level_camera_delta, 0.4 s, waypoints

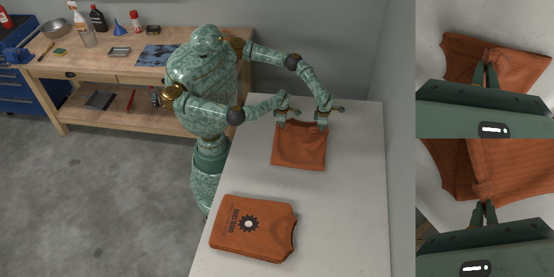R 209 1371 1391, 3 99 15, -28 15 -95, 8. L 403 1370 1332, 3 99 10, -29 11 -95, 7. Base. Camera 1486, -10 71 70, 99 14 0

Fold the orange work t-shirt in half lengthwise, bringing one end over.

R509534532506500498499 L509535532504500498501 B500500500
